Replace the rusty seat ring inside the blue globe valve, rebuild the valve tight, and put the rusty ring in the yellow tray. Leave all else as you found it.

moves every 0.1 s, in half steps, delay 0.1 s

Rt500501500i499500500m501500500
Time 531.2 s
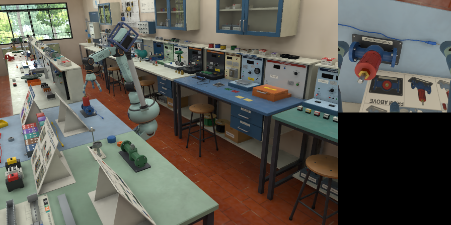C522 R325659810500600500517500401142t500418647i571541647m429541647e376590879

R485500504500504500500t500512500i490494500m510494500
R462502512500510500500
R437502519500518500500t500510499i491495499m509495499
R420504526500524500500t500507499i491495499m509495499
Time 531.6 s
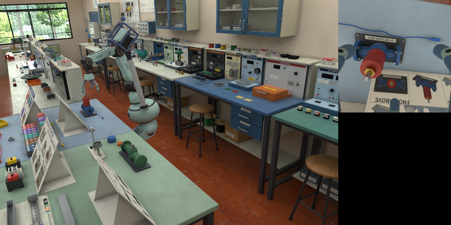C522 R319659812500600500512500401125t500429647i561535647m439535647e375590878

R422504525500522500500t500506500i490495500m510495500
R437504519500518500500t500505500i490494500m510494500
R464502512501510502500t500506500i489494500m511494500
R487500506501504502500t500507500i490494500m510494500
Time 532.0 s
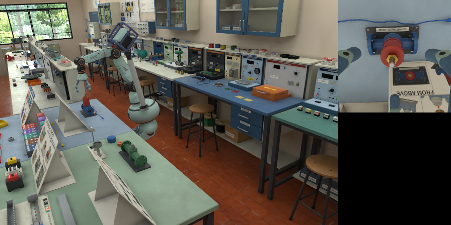C522 R304660817501600500497500400102t500437647i550529647m450529647e368593875

Rt500508500i490494500m510494500
Rt500509500i496497500m504497500
Rt500509500i496497500m504497500
Rt500509500i496498500m504498500
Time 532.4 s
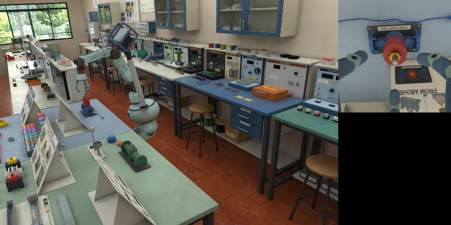C522 R303660817500600500496500400081t500448646i540523647m460523647e368593875

Rt500501500i498499500m502499500
Rt500507499i489494498m511494498
Rt500505500i499499500m501499500
hold
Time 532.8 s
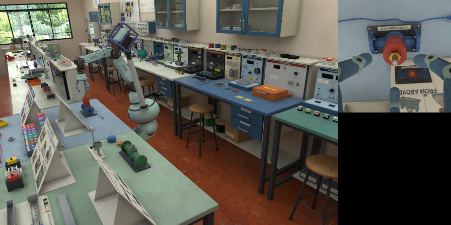C522 R303660817500600500496500400065t500455646i533519646m467519646e368593875

R500510500
R499530498
R501550498
R502562499
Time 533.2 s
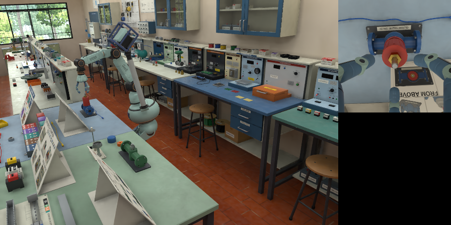C522 R303664817500600500496500400068t500458646i536521647m464521647e367593874

R501564502
R501564502
R500560500
R500554500
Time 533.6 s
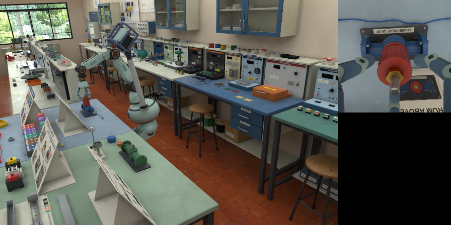C522 R304678817500600500496500400068t500458646i536521647m464521647e366594873

R501540502
hold
R500502500
hold
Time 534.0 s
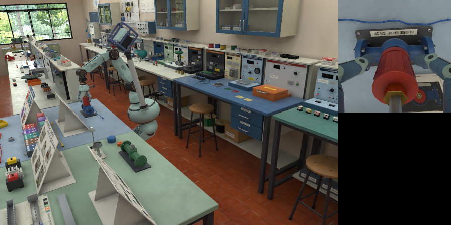C522 R303685817500600500496500400068t500458646i536521647m464521647e364595872

Rt500502500i497499500m503499500
R500500500t500509498i488494497m512494497
Rt500502500i497498500m503498500
Rt500510498i488493497m512493497
Rt500503501i502501501m498501501
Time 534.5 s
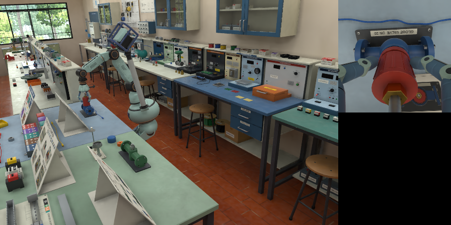C522 R303685817500600500496500400055t500463646i530517645m470517645e364595872

Rt500503501
Rt500502500i494497499m506497499
Rt500514496i480489493m520489493
Rt500523491i469482485m531482485
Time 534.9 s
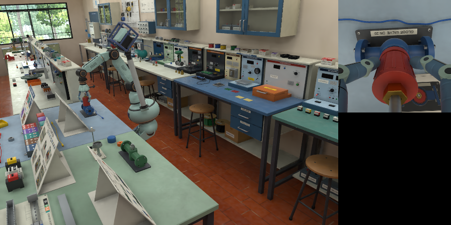C522 R303685817500600500496500400051t500467646i529517646m471517646e364595872

Rt500524489i469482483m532482483
Rt500523490i470484484m530484484
Rt500521491i472484485m529484485
Rt500520492i472485486m528485486
Ri473485486
Rm527485486
R500500500502482499500t500519493i473485487m527485487
R500500500502444499500
R500500500500414500500
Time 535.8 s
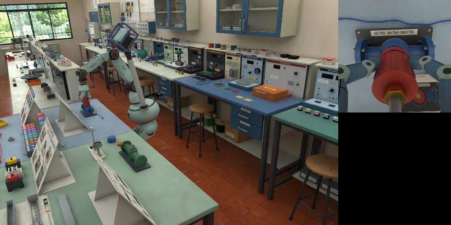C522 R304685817500600500501500400048t500468646i527517646m471515646e364595872

R498500501498404501500i478482488m530489487
R498500499500404500500
R498500499500402500500
R500500500500404500500
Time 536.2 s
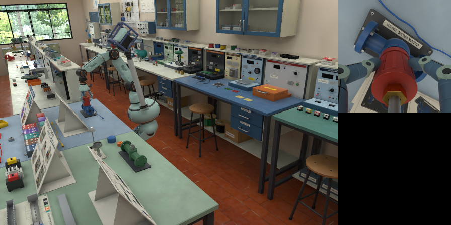C522 R304685817500600500563500422048t500468646i527516646m471515646e364595872

R500500500500404500500t500519493m526487488
R500500500500404500500
R500500500500406500500
R500500500500404500500
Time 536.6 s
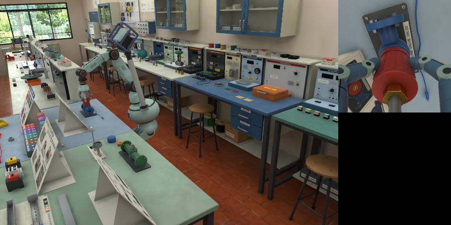C522 R303685817500600500599500483048t500468646i528515646m472516646e364595872

R500500500498404501500
R500500500498422501500
R500500500500460500500
hold
